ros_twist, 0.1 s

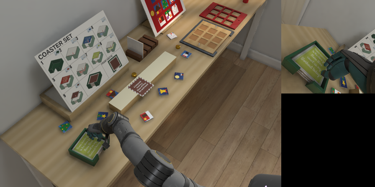R 619 70 57, 5 2 -100, 94 34 6, 13, tips 13 26 104, 18 52 105, 3 52 105. Base. Camera 26 362 1094, 47 -44 -76, -68 -73 0

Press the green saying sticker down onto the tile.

twist: {linear: {x: -0.003, y: 0.001, z: -0.039}, angular: {x: 0.00, y: 0.00, z: 0.00}}
gripper: {position: 0.013}
thumb: {thumb_x: 0.000, thumb_y: 0.000, thumb_z: 0.000}
index: {index_x: 0.000, index_y: 0.000, index_z: 0.000}
middle: {middle_x: 0.000, middle_y: 0.000, middle_z: 0.000}
cmd_vel: {linear: {x: 0.000, y: 0.000}, angular: {z: 0.00}}
